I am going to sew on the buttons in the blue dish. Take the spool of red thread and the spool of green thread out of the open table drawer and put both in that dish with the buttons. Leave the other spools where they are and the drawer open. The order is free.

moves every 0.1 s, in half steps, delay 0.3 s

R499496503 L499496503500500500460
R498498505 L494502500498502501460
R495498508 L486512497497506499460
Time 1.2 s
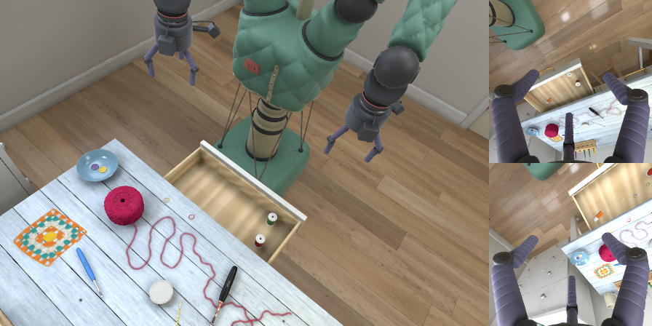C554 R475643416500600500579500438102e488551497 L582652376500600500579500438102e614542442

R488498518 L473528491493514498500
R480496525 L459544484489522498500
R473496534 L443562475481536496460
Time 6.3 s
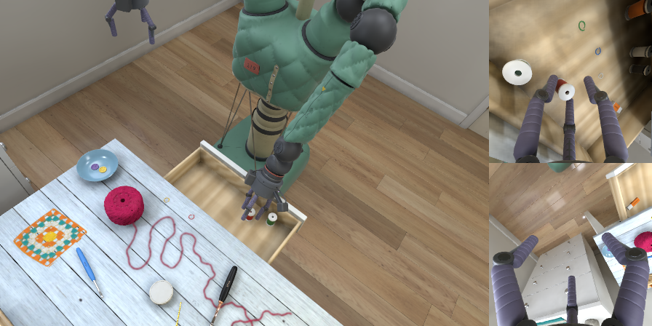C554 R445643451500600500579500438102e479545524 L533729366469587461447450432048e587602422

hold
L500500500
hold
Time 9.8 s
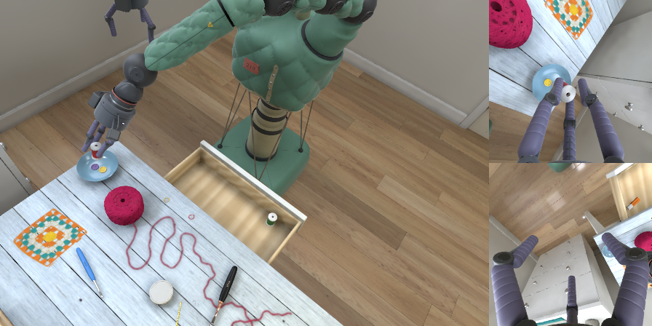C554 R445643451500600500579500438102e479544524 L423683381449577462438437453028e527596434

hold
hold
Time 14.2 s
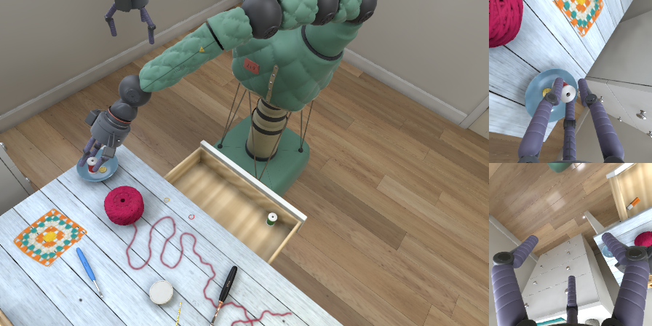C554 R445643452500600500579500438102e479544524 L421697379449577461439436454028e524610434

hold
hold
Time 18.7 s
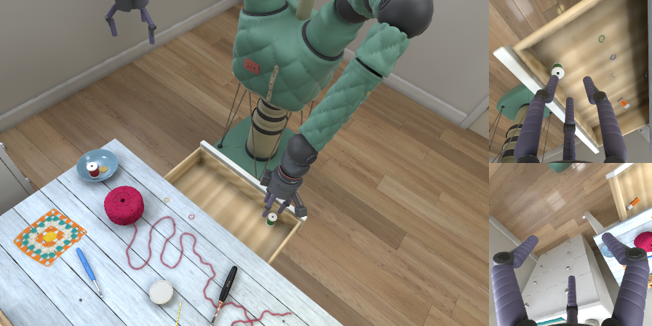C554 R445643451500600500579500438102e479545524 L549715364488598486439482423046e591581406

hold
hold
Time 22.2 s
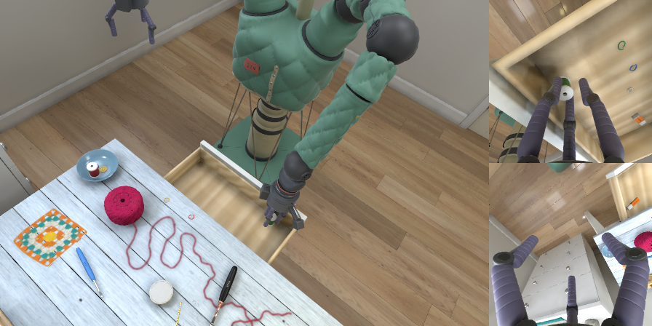C554 R445643451500600500579500438102e479545524 L550728363489598486439482423031e589592402

L421416522497504503500
L404410524495506504500
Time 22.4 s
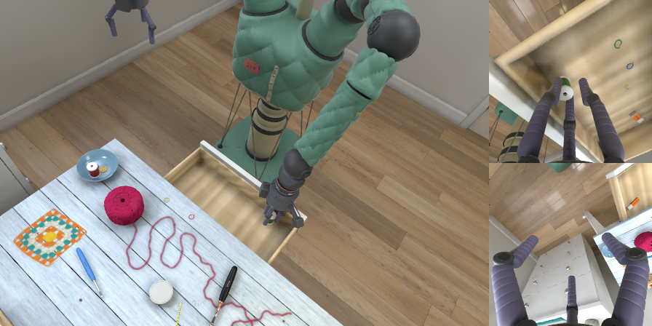C554 R445643451500600500579500438102e479544524 L548725363489598486439482423031e588589403

L391410527495508504500
L383412530494508507500
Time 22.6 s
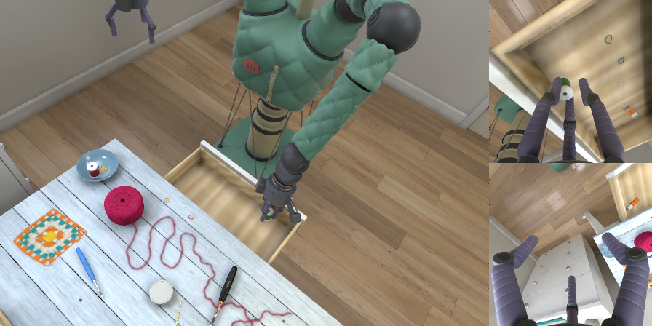C554 R445643451500600500579500438102e479545524 L543719364489598485439481423031e585584406

L379416530494508507500
L375420531493510509500
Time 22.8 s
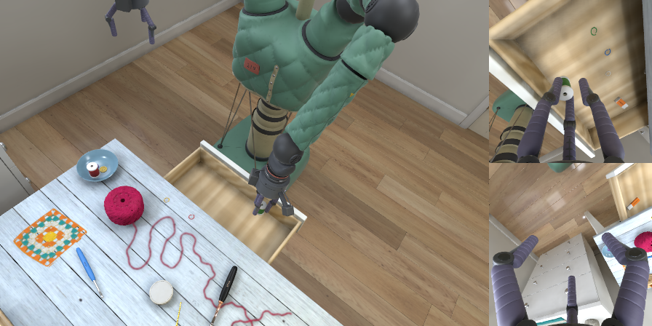C554 R445643451500600500579500438102e479545524 L535712366488598484438480425031e581579409

L372426530493512509500
L370430531493512509500
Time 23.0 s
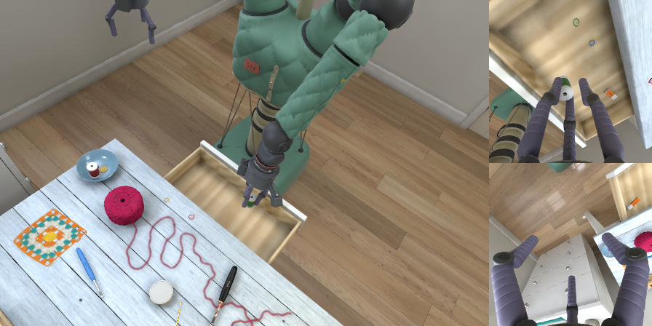C554 R445643451500600500579500438102e479545524 L526705368486597483436478426031e577576412

L368434530491512510500
L366440531491512510500
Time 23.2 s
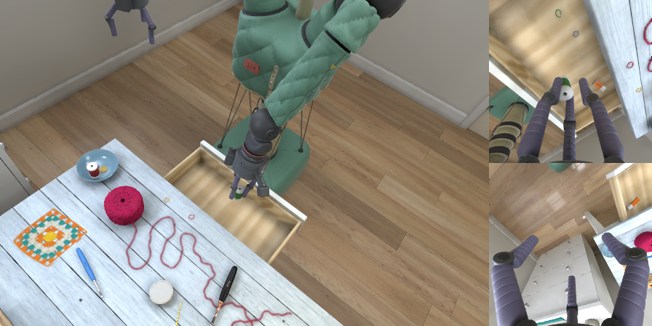C554 R445643451500600500579500438102e479544524 L516699370483597481435475428031e572573415

L365446533491512510500
L362448532491512510500
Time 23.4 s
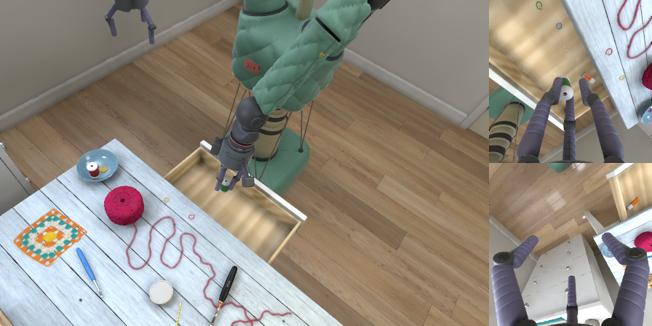C554 R445643451500600500579500438102e479544524 L506694373481596480433472431031e568571417

L360452533491510510500
L360458533491510510500
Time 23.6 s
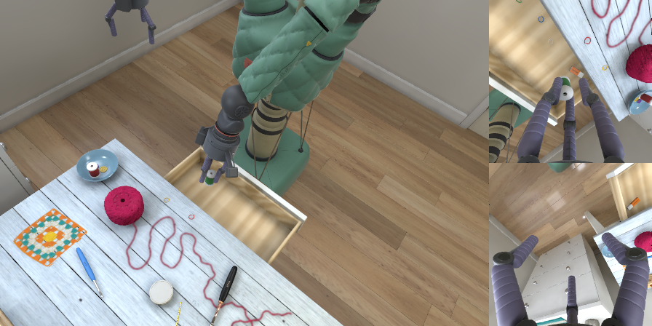C554 R445643451500600500579500438102e479544524 L495690375478595478432469434031e563571420

L359466533491510510500
L359472533491512510500
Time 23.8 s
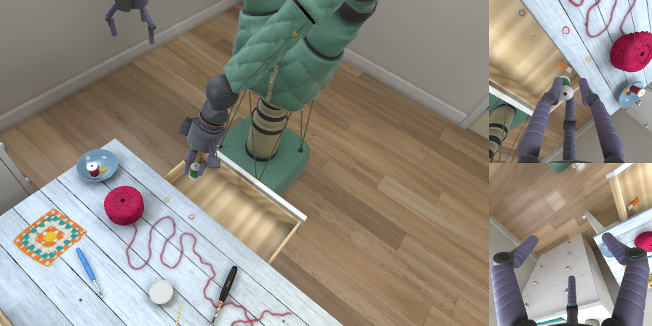C554 R445643451500600500579500438102e479544524 L484686377475594477430466437031e557571423

L356478532491512510500
L356484532493510509500
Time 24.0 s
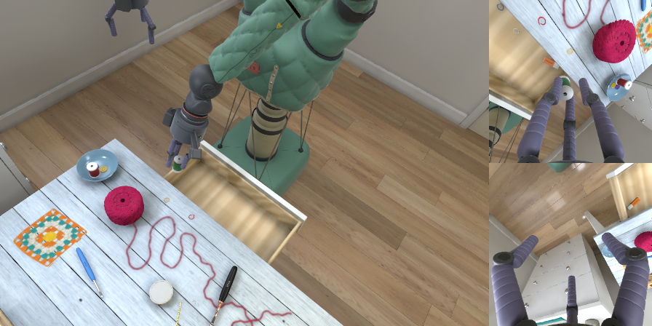C554 R445643451500600500579500438102e479544524 L473683380472593475430463440031e551573426

L356494532492508507500
L360502533494508507500
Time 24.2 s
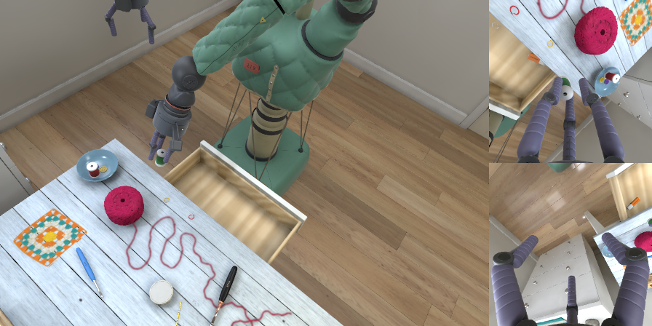C554 R445643451500600500579500438102e479544524 L461681382469591474429460443031e545576428

L374512530494506507500
L394518526496506506500
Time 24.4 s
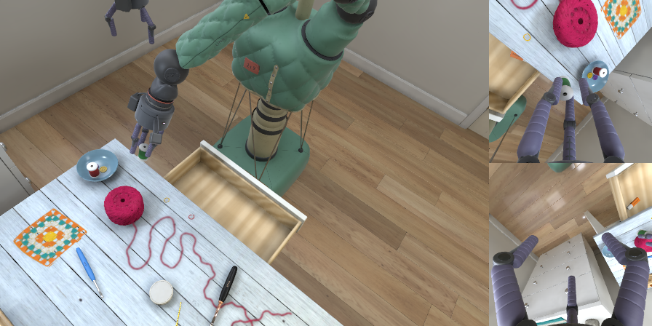C554 R445643451500600500579500438102e479544524 L449680385466590473428457446031e538581431

L426522518
L451522513
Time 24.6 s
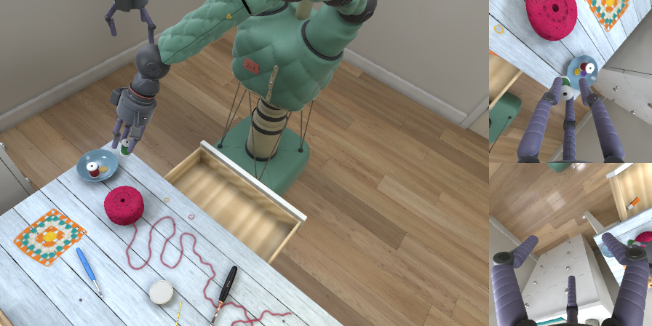C554 R445643452500600500579500438102e479544524 L438680387465589473427455448031e531587434

hold
L491506504
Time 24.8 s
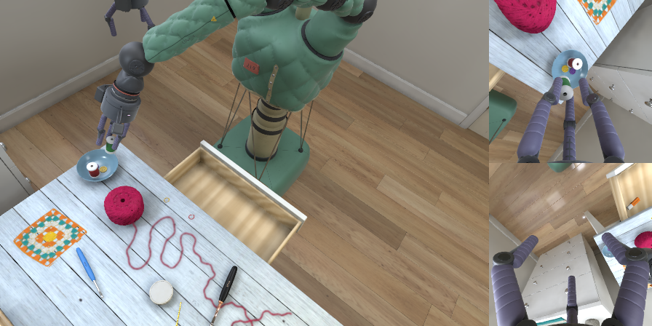C554 R444643452500600500579500438102e479544524 L429682389463589472427454449031e526594437

hold
hold
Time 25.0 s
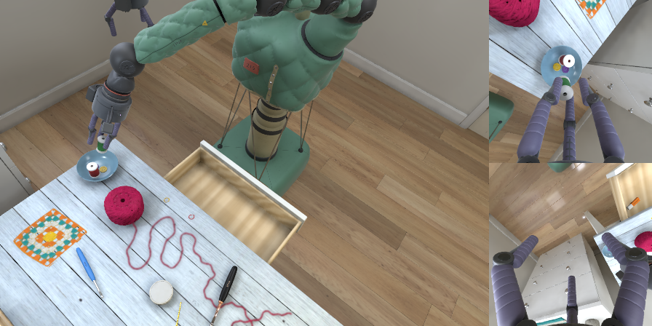C554 R445643452500600500579500438102e479544524 L425684390463588472427453450031e524598438

hold
hold
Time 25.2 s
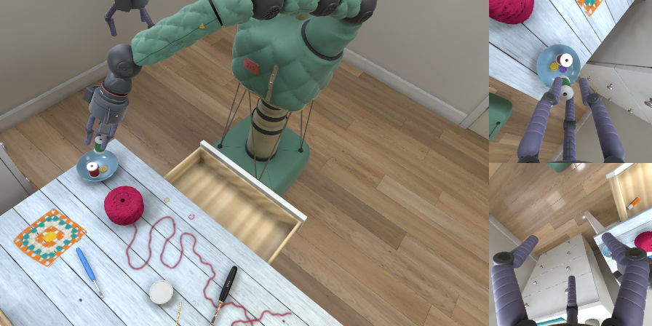C554 R445643452500600500579500438102e479544524 L424685390462588472427453450031e523598438

hold
hold
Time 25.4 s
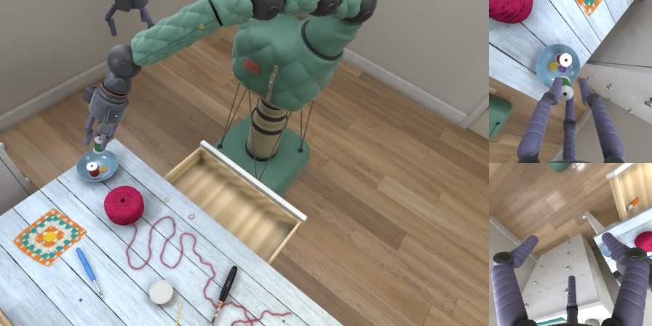C554 R445643452500600500579500438102e479544524 L424685390462588472427453450031e523598438

L507496497
hold
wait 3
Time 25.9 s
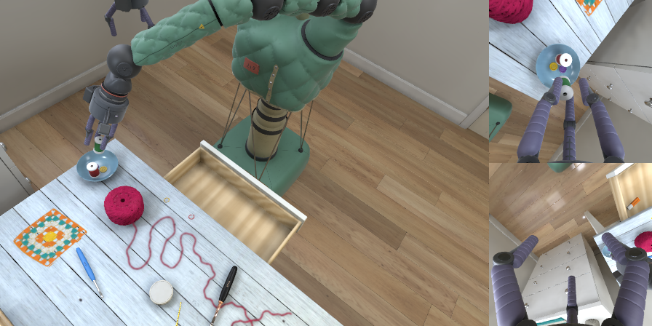C554 R445643452500600500579500438102e479544524 L425685390462588472427453450031e523598438

hold
hold
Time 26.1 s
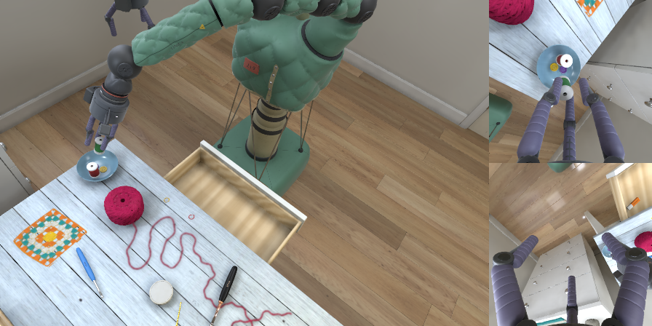C554 R445643452500600500579500438102e479544524 L425685390462588472427453450031e524598438

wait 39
L503510501
L503526501
L503544503
L503554501
L503552503499500503500
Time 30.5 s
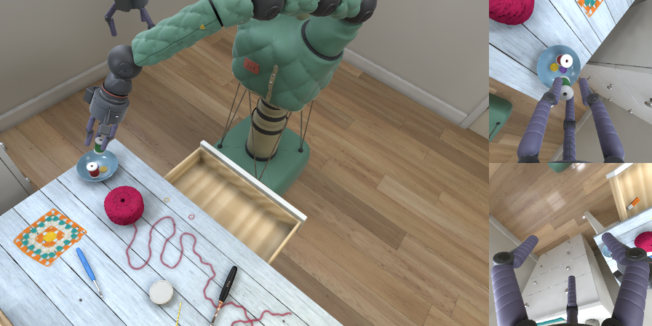C554 R445643452500600500579500438102e479544524 L425686390462588472427453450031e523599438

L503544501
L503530501
